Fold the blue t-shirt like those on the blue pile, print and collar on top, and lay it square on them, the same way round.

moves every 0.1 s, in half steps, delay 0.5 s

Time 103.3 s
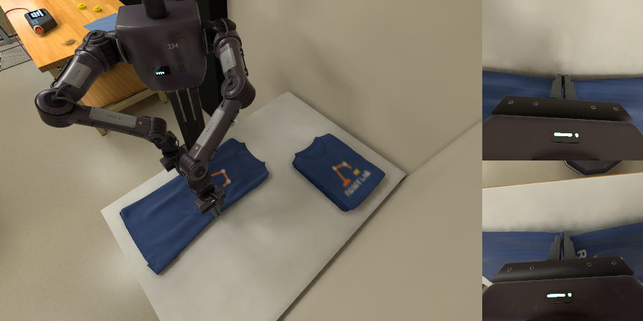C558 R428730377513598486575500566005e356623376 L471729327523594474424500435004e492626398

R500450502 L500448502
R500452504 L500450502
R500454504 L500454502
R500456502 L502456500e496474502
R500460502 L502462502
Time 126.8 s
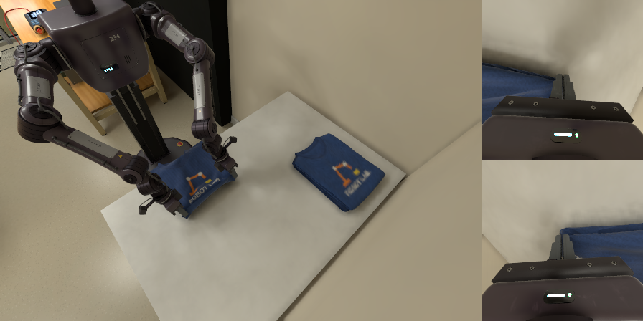C558 R439727328541590482440541569003e348624362 L489727371540590482560459431002e455627450

hold
hold
hold
hold
R502496500498500498513 L500496500500500500514
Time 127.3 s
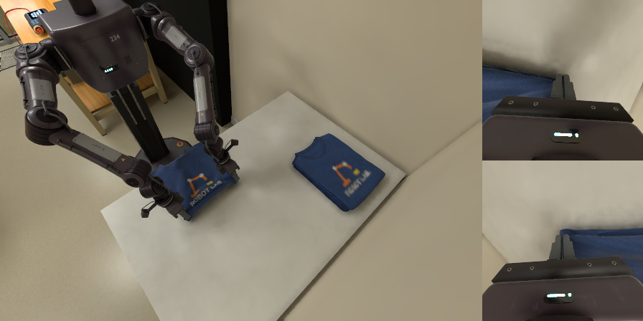C558 R440729326541589481440542568003e350628362 L490729370541589480560458432002e454631450

R502494498498500498519 L502494498498500498520
R502494496 L504494496
R504494496498500498525 L504494496498500498526
R504494498 L504494496
R502494498498500498507 L502494498498500498517
R502494498496500498500 L502494498
R502496498 L502494500498500498500
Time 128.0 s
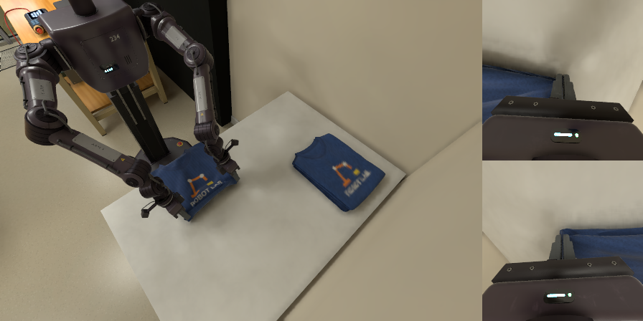C558 R440729325542589481440543568005e349628362 L491728369541589480560457432002e453631449

L500496502
R500496502 L500496502498500500500
R498488502 L500488502
R498478502498500500503 L500480504498500500503
R498470500496502500500 L500472506498502500500
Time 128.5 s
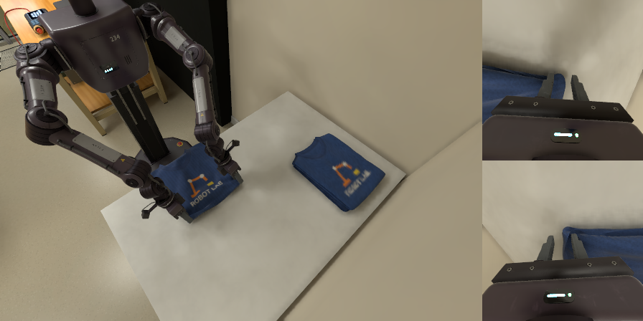C558 R442728324544588479441545567034e350628362 L492727367542588479559455433034e453631448

R498464500496502500505 L500466506496502500505
R496462500496502500500 L504462504
R496464500496502500506 L502466504498500500500
R498470500 L500470502498500500500
R498474502498500502500 L498476504498500500500
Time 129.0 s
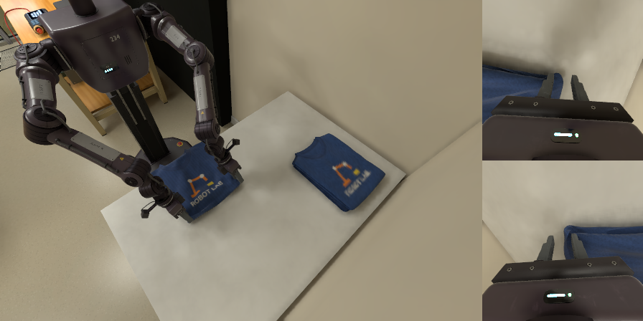C558 R442726323544587479441546567034e349627362 L493725367543588477559454433034e454630449

R491480509500500504500 L493480511500500502500
R484482521502502504500 L484480521502500504503
R476478528504502506500 L476478528504502506500
R471474534505500510503 L471474534505502508500e511476513
R467470538507500513500 L467472540507500513500
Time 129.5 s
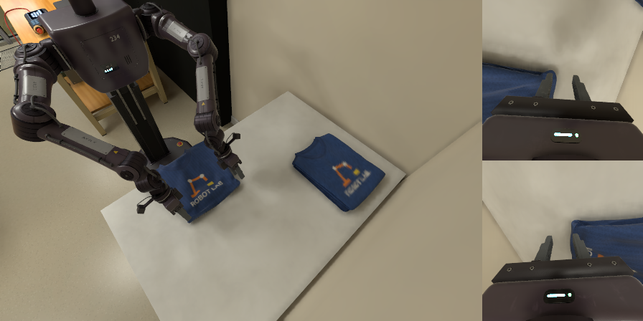C558 R442716322543587475442548566040e347621361 L493716367543587475558452434039e458624453

R465468543507502513504e496470502 L463468541507502513500
R462466547507502513500e492470501 L460466545507502513500
R460464549507502515500e494468504 L458462549509502515503
R458462551509502515500 L458460549509502517500
R456460551509502515503 L456462549509502517500
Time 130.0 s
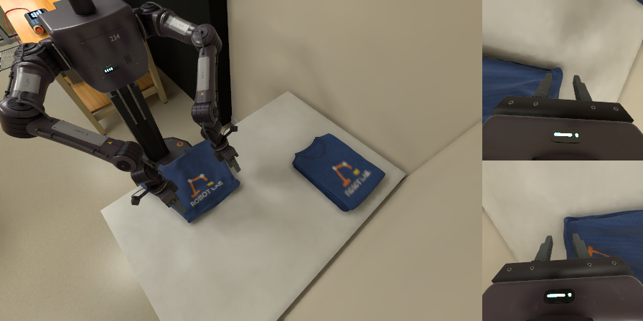C558 R436710329537590477440542568040e343616360 L488710373537590477560457432042e462618458

R458462549509502517500 L456462549509500515500
R460462549509502517500 L456462549509500515503e504468520
R460464549509502515500 L458464547509502515500e499454518
R462466545507502513500 L463466543509502513500e497460516
R465470539507502513500 L465470539507502513500e497468514
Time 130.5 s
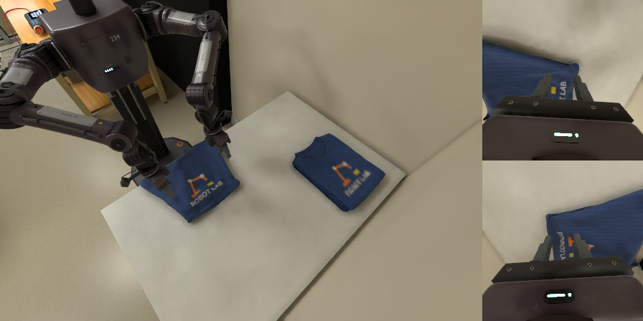C558 R426700341525595483437530571047e339606360 L477700386524595483563471428045e467611467

R469474536507500511503 L469472534505502510500e497472514
R478476530505500508500 L474476528505500508500e497480510
R480482523504500506500 L480484523506500506500e498490504
R489490513502500504500 L489490513
hold
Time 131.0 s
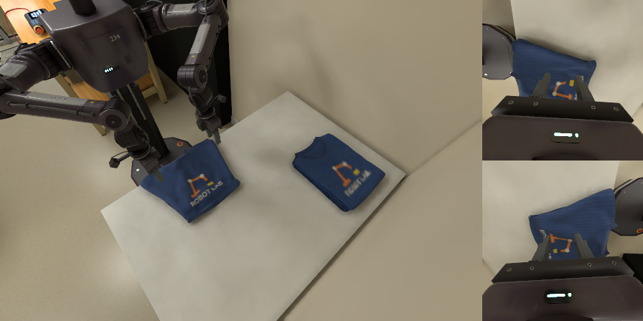C558 R416691353513599489435517574047e336599360 L467691397513599489565483426048e469602475

hold
hold
hold
R498498502
hold
